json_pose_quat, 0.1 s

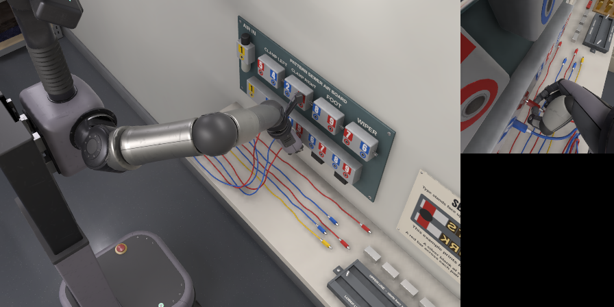R 553 -263 144, 50 51 -70, 0 -81 -59, 0, tips 12 30 90, 15 47 94, 6 38 53, -9 37 47. Base. Camera -143 -952 1269, 36 52 -77, 80 -60 -4
{"arm": {"position": [0.553, -0.263, 0.144], "rotation": [0.299, -0.919, 0.079, -0.245], "gripper": 0.000, "thumb": [0.012, 0.030, 0.090], "index": [0.015, 0.047, 0.094], "middle": [0.006, 0.038, 0.053], "ring": [-0.009, 0.037, 0.047]}, "base": [0.000, 0.000, 0.000]}

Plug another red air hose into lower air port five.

{"arm": {"position": [0.561, -0.261, 0.150], "rotation": [0.274, -0.925, 0.071, -0.255], "thumb": [0.021, 0.056, 0.072], "index": [0.023, 0.021, 0.066]}}
